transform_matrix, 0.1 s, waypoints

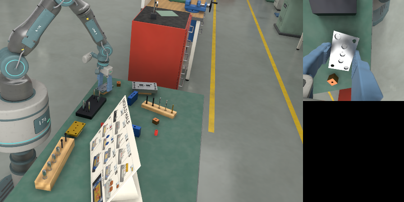R 343 353 34, -9 3 -100, -93 35 10, 58. Base. Camera 906 -1093 924, -14 83 -53, 97 23 11
matrix: -0.354 -0.931 -0.092 0.343 -0.935 0.353 0.031 0.353 0.003 0.097 -0.995 0.034; gripper: 0.058
base: 0.000 0.000 0.000

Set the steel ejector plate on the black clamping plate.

matrix: -0.341 -0.935 -0.092 0.343 -0.940 0.340 0.025 0.353 0.008 0.095 -0.995 0.034; gripper: 0.048
